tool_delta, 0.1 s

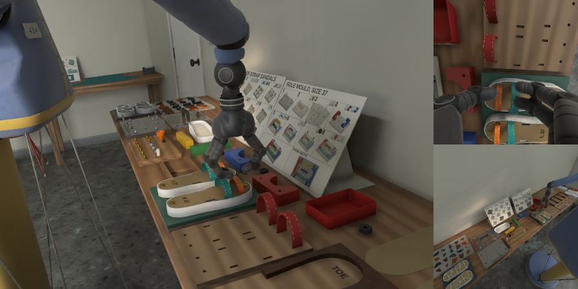R 17 386 898, -1 100 0, -94 -1 -34, 30, tips 0 -27 159, 15 26 160, -15 26 160. Base. Camera 474, -3 32 95, 100 9 0

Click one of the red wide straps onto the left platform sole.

R546478500501501500499t500500500i500500500m500500500 B500500500
